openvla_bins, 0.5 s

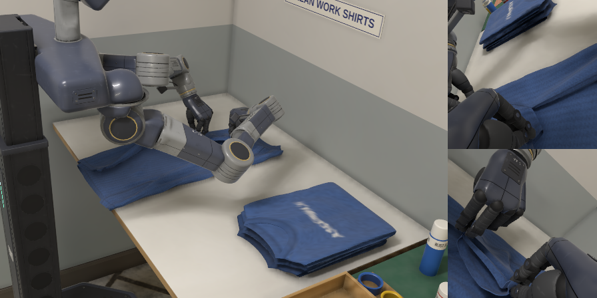R 34 -50 1820, -21 70 68, -44 -69 57, 0, tips 15 39 125, 24 48 125, 7 50 126, -10 43 56, -22 41 51. L -95 -44 1808, -10 86 50, -80 -37 48, 0, tips 16 -50 123, 24 -47 125, 6 -49 126, -10 -43 56, -22 -42 51. Base. Camera 1692, 7 -88 -47

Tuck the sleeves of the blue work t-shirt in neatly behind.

130 138 130 128 126 128 0 128 128 128 128 128 128 128 128 128 128 128 128 128 128 128 130 138 128 131 126 132 0 128 128 128 128 128 128 128 128 128 128 128 128 128 128 128 128 128 128
